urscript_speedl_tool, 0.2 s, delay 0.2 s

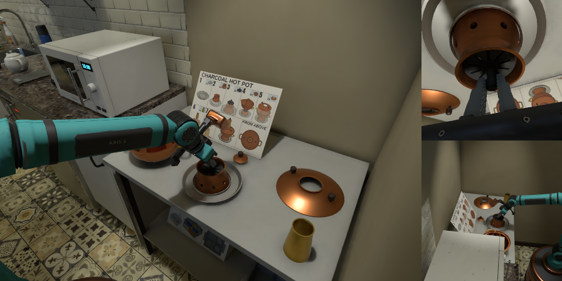R -30 565 651, 34 88 33, -69 0 72, 17. Base. Camera 666, -3 58 81, 100 5 0

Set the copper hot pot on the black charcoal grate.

speedl(in_tool([-0.005, -0.001, -0.010, 0.00, 0.00, 0.00]), a=5)
rq_move(156)
set_base([0.000, 0.000, 0.00])
